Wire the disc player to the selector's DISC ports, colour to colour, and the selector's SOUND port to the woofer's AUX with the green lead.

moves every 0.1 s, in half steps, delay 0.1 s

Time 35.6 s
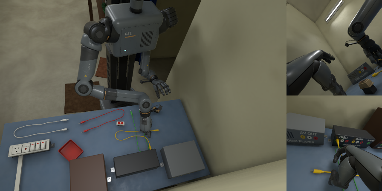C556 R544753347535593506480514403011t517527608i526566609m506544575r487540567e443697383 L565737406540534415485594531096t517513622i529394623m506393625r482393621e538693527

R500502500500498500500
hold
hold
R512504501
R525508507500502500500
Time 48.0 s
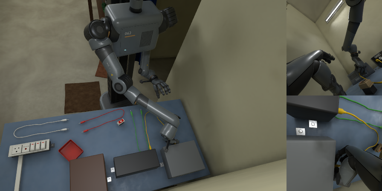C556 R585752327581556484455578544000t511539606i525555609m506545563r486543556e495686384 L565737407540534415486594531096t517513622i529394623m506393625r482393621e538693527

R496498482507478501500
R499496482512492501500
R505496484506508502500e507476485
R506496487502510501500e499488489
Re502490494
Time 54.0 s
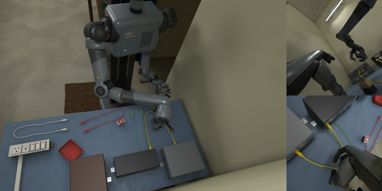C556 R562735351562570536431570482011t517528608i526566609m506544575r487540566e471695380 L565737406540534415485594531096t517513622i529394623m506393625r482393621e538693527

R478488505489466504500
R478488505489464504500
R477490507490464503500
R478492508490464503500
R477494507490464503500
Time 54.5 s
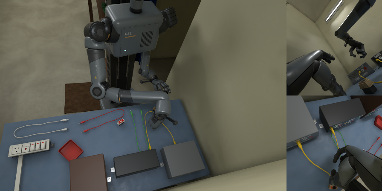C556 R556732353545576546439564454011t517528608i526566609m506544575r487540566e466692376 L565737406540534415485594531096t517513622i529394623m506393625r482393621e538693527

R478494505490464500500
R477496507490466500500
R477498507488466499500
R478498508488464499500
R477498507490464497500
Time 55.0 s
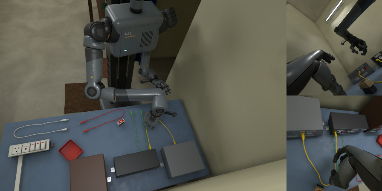C556 R549731355529581550458558430011t517528608i526566609m506544575r487540566e459691374 L565737406540534415485594531096t517513622i529394623m506393625r482393621e538693527

R475500509490464497500
R475502509490466497500
R477502507491466495500e462486493
R477504507491464495500
R477504507492464494500
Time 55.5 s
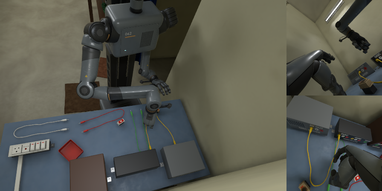C556 R542731357514586549486551415011t517528608i526566609m506544575r487540566e449688372 L565737406540534415485594531096t517513622i529394623m506393625r482393621e538693527

R478506508492464494500
R478506508492466494500
R478508508492466494500e463500512
R477510507493464492500e460500515
R478510505493464489500e459494511
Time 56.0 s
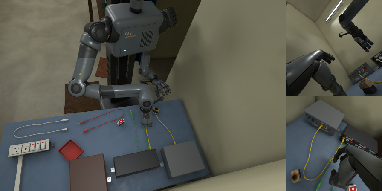C556 R536733359503589546518544412011t517528608i526566609m506544575r487540566e439686373 L565737406540534415485594531096t517513622i529394623m506393625r482393621e538693527

R479510507495466491500
R479512507495466491500
R481512508495464491500
R479514507496464489500
R481516508496466489500
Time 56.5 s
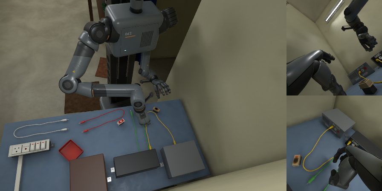C556 R530736361496592540550536421011t517528608i526566609m506544575r487540566e429684376 L565737406540534415485594531096t517513622i529394623m506393625r482393621e538693527

R481516505496466489500
R482518506499466489500
R483518505499464489500
R483520505500464490500
R483520505500466490500
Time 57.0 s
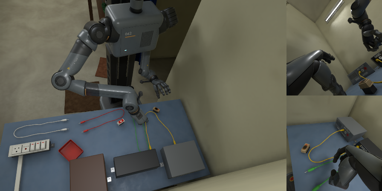C556 R525741362493593536576528441011t517528608i526566609m506544575r487540566e421680377 L565737406540534415485594531096t517513622i529394623m506393625r482393621e538693527

R486520504501466488500
R488522506501464488500
R488522506501464488500
R486522504503466490500
R489522504502468491500
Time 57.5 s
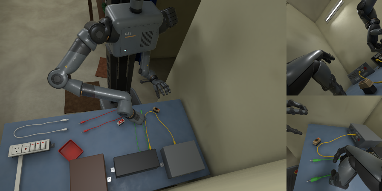C556 R521747364491594534593520470011t517528608i526566609m506544575r487540566e418676377 L565737406540534415485594531096t517513622i529394623m506393625r482393621e538693527

R493522502502470491500
R493522502502476494500
R493520502502486497500
R495514503501492498500
R496510502
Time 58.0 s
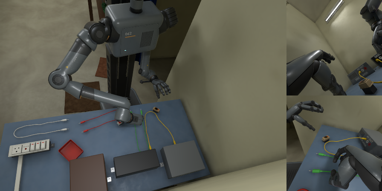C556 R519752364489593534599514493011t517528608i526566609m506544575r487540566e420676375 L565737406540534415485594531096t517513622i529394623m506393625r482393621e538693527

R499506502500498500500
hold
hold
hold
R496504512
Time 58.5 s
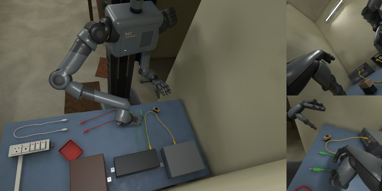C556 R518754365489593534599514495011t517528608i526566609m506544575r487540566e420677375 L565737406540534415485594531096t517513622i529394623m506393625r482393621e538693527

R491508524
R487512536e484498510
R486516540500502500500e483498512
R489522537
R491528531501502498500
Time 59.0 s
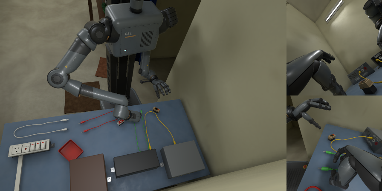C556 R516757372489593534599514494011t517528608i526566609m506544575r487540566e417677378 L565737406540534415485594531096t517513622i529394623m506393625r482393621e538693527

R495528519
R497526510
R499520504
R500514500
Rt500499499
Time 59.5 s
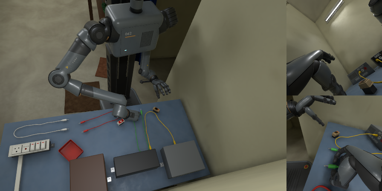C556 R515763376490593534599513494010t517528608i526565609m506544575r487540566e417680380 L565737406540534415485594531096t517513622i529394623m506393625r482393621e538693527

hold
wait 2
Rt500503500i500499501
Rt500505500i500496501
hold
Ri499496500
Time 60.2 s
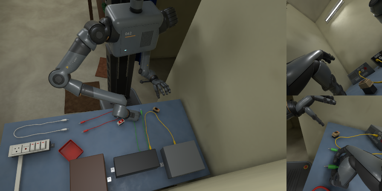C556 R515763376490593534599512494008t517529607i525564608m506544575r487540566e417680380 L565737407540534415485594531096t517513622i529394623m506393625r482393621e538693527

Rt500502500i499496500
Ri500496500
Rt500502500i500496501
Rt500503500i500496501
Rt500499500i500501500
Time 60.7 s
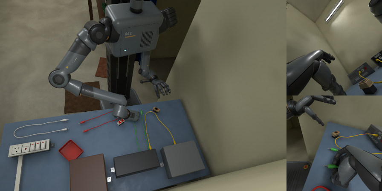C556 R515764376490593534599513494002t517532607i525557608m506544575r487540566e417680380 L565737406540534415485594531096t517513622i529394623m506393625r482393621e538693527

Rt501505498i500496498m500500499r500500499
Rt501510495i499492494m500500497r500500497
Rt502514494i499488493
Rm500500497r500500497
Rt502513494i499488493m500500497r500500497
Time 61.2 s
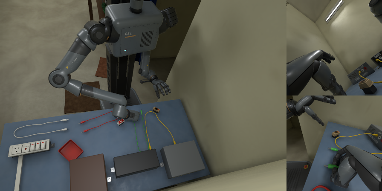C556 R515764376490593534599513494000t517535606i525556607m506544572r487541564e417680381 L565737406540534415485594531096t517513622i529394623m506393625r482393621e538693527

Rm500500497
Rm500500497r500500497
R498500499m500500497r500500497
R498494499
R500488500t503511495i499489494m500500497r500501497
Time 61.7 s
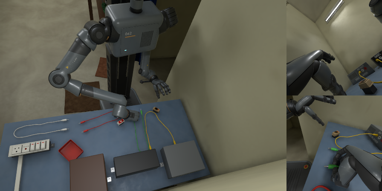C556 R515764376490593534599513494000t516535606i525556607m506544568r487541560e417680381 L565737406540534415485594531096t517513622i529394623m506393625r482393621e538693527

R500480500t503507498i500493497m500500497
R500472500t503505499i500494498
R500466500m500501498r500501499
R500466500
R500480500t502506497r500501499
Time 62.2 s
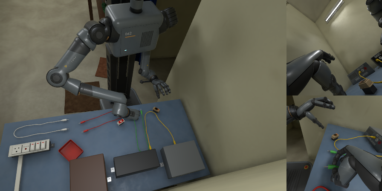C556 R515758376490593534599513494000t516534607i525555609m506544564r487542557e415677380 L565737406540534415485594531096t517513622i529394623m506393625r482393621e538693527

hold
hold
hold
R500488497499512502500
R498476496499524504500
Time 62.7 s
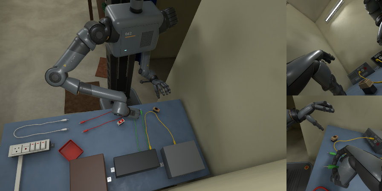C556 R515755376490593534599513493000t516534607i525555609m506545563r486543556e414676380 L565737406540534415485594531096t517513622i529394623m506393625r482393621e538693527

R495470496498532506500
R494470495498534506500
R495468493499536504500t502507497
R495470491501538506500t502509496i500492495
R493470489499538507500t502510495i499491494
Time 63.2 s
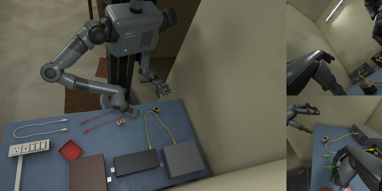C556 R514747374496594535591517463000t516534607i525555609m506545563r486543556e409675384 L565737406540534415485594531096t517513622i529394623m506393625r482393621e538693527

R491470488499538507500t502512494i499490493
R490472487502538507500t503513494i499488493
R490476487502536507500t504514493i499487492
R490476487502536507500t504512494i499489493
R490476484502538507500t503507497i499493496
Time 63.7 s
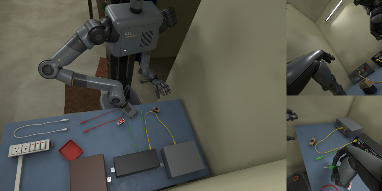C556 R511740371503593536572523434000t515535607i525555608m506545563r486543556e405675389 L565737406540534415485594531096t517513622i529394623m506393625r482393621e538693527

R489480481502538507500t503505498i500495497
R489482481502536507500
R489482481503536505500
R488484480503538505500
R486486479503538505500
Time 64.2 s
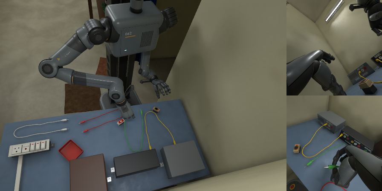C556 R509734366511593536543528414000t516535607i525555609m506545563r486543556e404677392 L565737406540534415485594531096t517513622i529394623m506393625r482393621e538693527

R486488479503536505500
R486490479503536505500
R487492477503538505500
R486494476506538505500e508508496
R486496476506536505500
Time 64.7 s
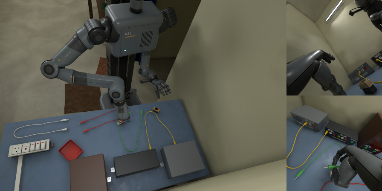C556 R505731360520592534510533406000t516535607i525555609m506545563r486543556e405679393 L565737406540534415485594531096t517513622i529394623m506393625r482393621e538693527

R487498474505536504500
R487500474506538502500
R486502476506538502500
R487502477506538502500
R486504476506536502500
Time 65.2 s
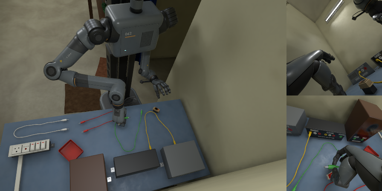C556 R502731353529591531476538411000t516535607i525555609m506545563r486543556e408683393 L565737406540534415485594531096t517513622i529394623m506393625r482393621e538693527

R487506474506536502500
R487508474506538502500
R489508476507538501500
R489508476506538499500e513512500
R490510477506536499500e513510500
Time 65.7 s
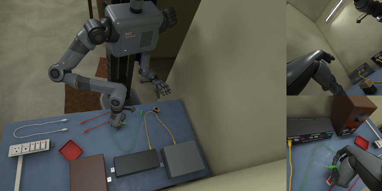C556 R498733347538589525447543427000t516535607i525555609m506545563r486543556e412687394 L565737406540534415485594531096t517513622i529394623m506393625r482393621e538693527

R490512477506536499500e514514501
R489514476506538499500
R490516477506538499500
R492516478504538498500
R490516480505536497500
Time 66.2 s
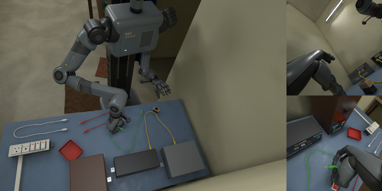C556 R496736340546587515426547452000t516535607i525555609m506545563r486543556e416691394 L565737406540534415485594531096t517513622i529394623m506393625r482393621e538693527

R490518480505536497500
R492520478505538497500
R493520479505538497500
R495522481505538497500e518514504
R495522481504538495500
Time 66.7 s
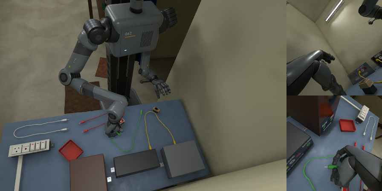C556 R494742334552585501416552482000t516535607i525555609m506545563r486543556e421696396 L565737406540534415485594531096t517513622i529394623m506393625r482393621e538693527

R495524483504536495500
R495524483502536497500t502507497i499494496
R497522485501534496500t502506498i500494497
R499520489502530494500
R499524489502522497500
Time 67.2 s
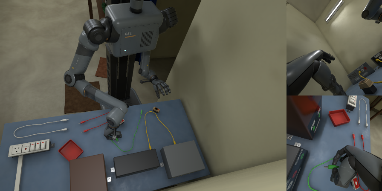C556 R493748329554583486418556512000t516535607i525555608m506545563r486543556e427700398 L565737406540534415485594531096t517513622i529394623m506393625r482393621e538693527

R498524486501514498500t502506497
R501516488
R502506491500502500500
R501500496
R500498497
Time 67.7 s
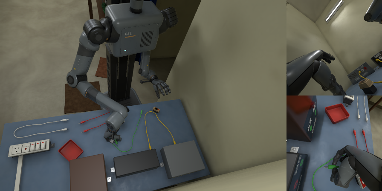C556 R493752326554582482420556520000t516535607i525555609m506545563r486543556e430702398 L565737406540534415485594531096t517513622i529394623m506393625r482393621e538693527

hold
R500500497
hold
hold
hold
R500500490500502500500
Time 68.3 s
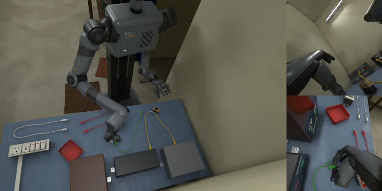C556 R493752325554582482420556520000t516535607i525555609m506545563r486543556e430702398 L565737406540534415485594531096t517513622i529394623m506393625r482393621e538693527

R502500478500504500500
R503500467502504501500
R504502462503504500500e516490470
R506502464503504500500
R506500467502504501500
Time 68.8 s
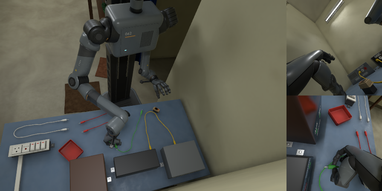C556 R493752319553583481420556523000t516535607i525555609m506545563r486543556e433701393 L565737406540534415485594531096t517513622i529394623m506393625r482393621e538693527

R507498472
R506500477
R504500482
R501500488
R501500496
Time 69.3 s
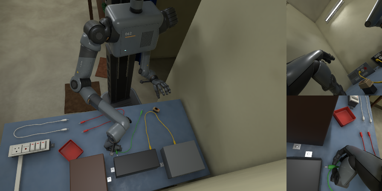C556 R495752312552583481420555524000t516535607i525555609m506545563r486543556e438699388 L565737406540534415485594531096t517513622i529394623m506393625r482393621e538693527

hold
hold
R500500497
R501500493
R502500491
R502498494
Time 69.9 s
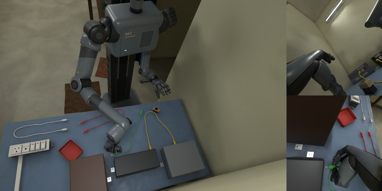C556 R495752311552583481420555524000t516535607i525555609m506545563r486543556e438699387 L565737406540534415485594531096t517513622i529394623m506393625r482393621e538693527

R501498496
R501500496
R502500494
hold
R501500496t503507497i500493496
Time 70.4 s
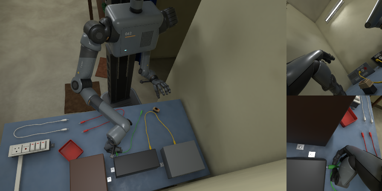C556 R495752309552583481420555524000t515535607i525555609m506545563r486543556e439698386 L565737407540534415485594531096t517513622i529394623m506393625r482393621e538693527

Rt503509496i499491495
R501500496t503510495i499490494
Rt503512495i499489493
Rt504513494i499488492
Rt504514493i499487491
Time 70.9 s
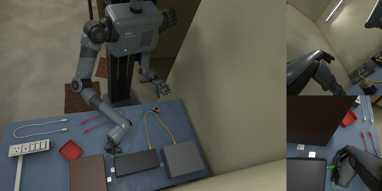C556 R495752309552583481420555524000t515535607i525555608m506545563r486543556e439698386 L565737407540534415485594531096t517513622i529394623m506393625r482393621e538693527

Rt505516492i499485490
R502498494t506518490i499483488
R504498488500502500500i499482487
R506498487503504500500t506519490i498481487
R507498485503506500500t506519490
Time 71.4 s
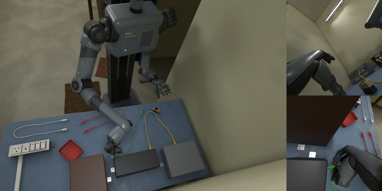C556 R495752309552583481421555525000t514537606i525555608m506545563r486543556e440698385 L565737407540534415485594531096t517513622i529394623m506393625r482393621e538693527

R507498485502506501500
R507496485502506501500
R507496485503504500500
R508496483501504498500
R508496483500504500500
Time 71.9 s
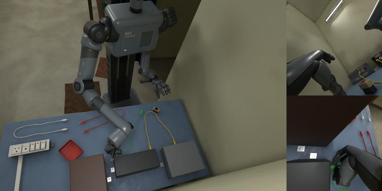C556 R496752307550584481422554531000t512539606i525556609m506545563r486543556e443697383 L565737407540534415485594531096t517513622i529394623m506393625r482393621e538693527

R508496483
hold
hold
R505494484504494501500
R505492484512492501500
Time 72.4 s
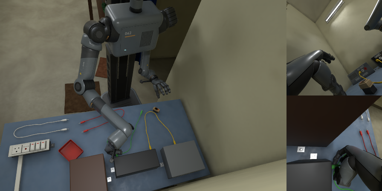C556 R496752306550585481422553533000t510540605i525556609m506545563r486543556e444697382 L565737407540534415485594531096t517513622i529394623m506393625r482393621e538693527

R508492483509500502500
R511494483502510501500
R512498484488514499500
R511502486478512495500
R508502486477498494500e478508515
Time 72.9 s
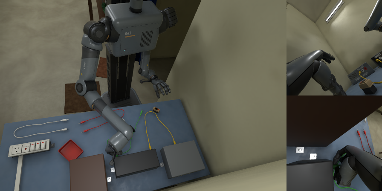C556 R496752306548586482423551538000t510541605i525556609m506545563r486543556e446696381 L565737407540534415485594531096t517513622i529394623m506393625r482393621e538693527

R504502485482482496500e475498506
R502498481500478500500
R502494481516482502500
R505496481512496501500
R508496483503510500500
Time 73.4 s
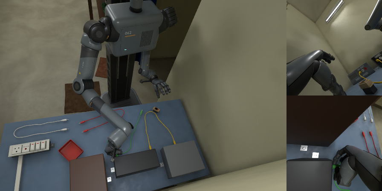C556 R496752306551584483420554528000t510541605i525556609m506545563r486543556e443696382 L565737407540534415485594531096t517513622i529394623m506393625r482393621e538693527

R507496485498510499500
hold
R506498487497500500500
hold
hold
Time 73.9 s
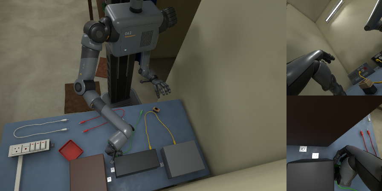C556 R497752305550585481422553533000t510541605i525556609m506545563r486543556e445696381 L565737407540534415485594531096t517513622i529394623m506393625r482393621e538693527

hold
R506498487
hold
R507498485
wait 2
R503498490497498498500t510513492i498481487
R502498494497496498500t510512493i499482488
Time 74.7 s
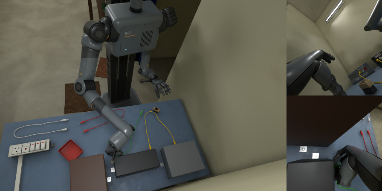C556 R497752305550585481422553533000t510541605i525556609m506545563r486543556e445696381 L565737407540534415485594531096t517513622i529394623m506393625r482393621e538693527

R500498497497494500500t510511494i499483489
R500498500497494500500
R500498500t509511494i499484490
Ri499485490
hold
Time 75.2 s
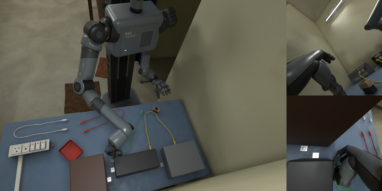C556 R496752305551584481421554529000t511539606i525555609m506545563r486543556e443696382 L565737406540534415485594531096t517513622i529394623m506393625r482393621e538693527

hold
Rt504506497i499492495
Rt499500500i500499500
Rt500499500i500501500
Rt500498500i500502500
Rt501498500i500502500
Rt501497500i500502500
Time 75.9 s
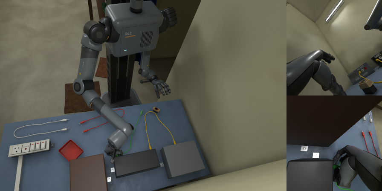C556 R496752305551584481421554529000t510537606i525557610m506545563r486543556e443696382 L565737406540534415485594531096t517513622i529394623m506393625r482393621e538693527

Rt503494501i500506499m500499504r500499504
Rt505495501m500500506r500499505
Rt505496501i500503499m500500506r500499505
R500500500t505497501m500500506r500499506
Rt506497501m500500505r500499505
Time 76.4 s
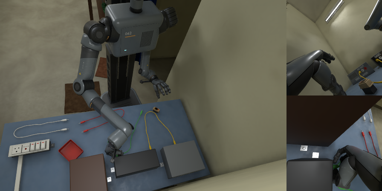C556 R497752306551584481421554529005t514533606i525563609m506545569r487541561e443696382 L565737407540534415485594531096t517513622i529394623m506393625r482393621e538693527

Rm500499504r500499505
Rt506497502m500500503
hold
R498494493t506496502m500500501
R493488492
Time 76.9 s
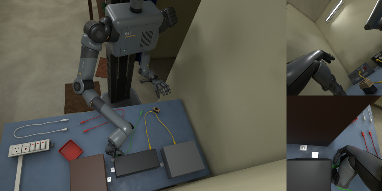C556 R497752306551584481421555528005t516532607i525563609m506544575r487540567e443697383 L565737407540534415485594531096t517513622i529394623m506393625r482393621e538693527

R484480498
R478470508
R473470525
R471478546t499500500
R476484560t496502499e456512539
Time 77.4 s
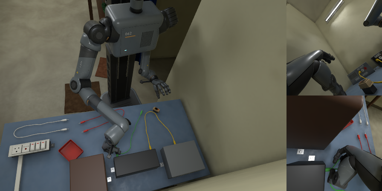C556 R492746310551584481421554529009t522528609i525563609m506544575r487540567e438697385 L565737406540534415485594531096t517513622i529394623m506393625r482393621e538693527

R478488564e457510542
R483494558e465510541
R488500544e477508533
R493502528
R496500515
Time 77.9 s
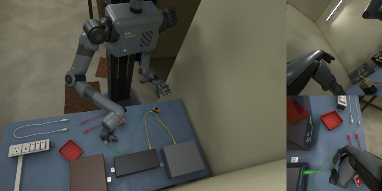C556 R487744324551584480421555529007t518530608i525563609m506544575r487540567e428700396 L565737406540534415485594531096t517513622i529394623m506393625r482393621e538693527

R497498508
R499500504
hold
hold
hold
R503492502499490502500t500497500i500503500
